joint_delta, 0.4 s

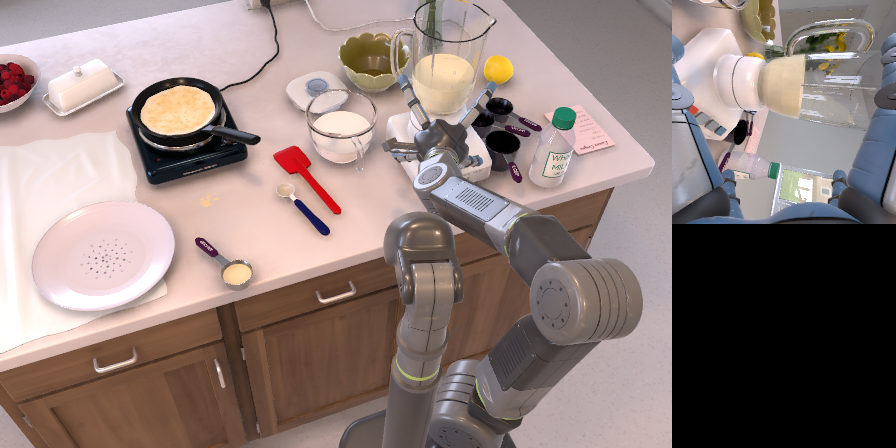R joints -44 -19 -50 132 51 -34 -11, 533 -183 220, 86 -46 -21, -20 -69 69, 150, tips 0 -113 127, 113 0 130, 0 115 128, -114 0 128. Camera -367 368 1119, 61 -22 -76, -35 -94 0

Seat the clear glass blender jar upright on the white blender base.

done
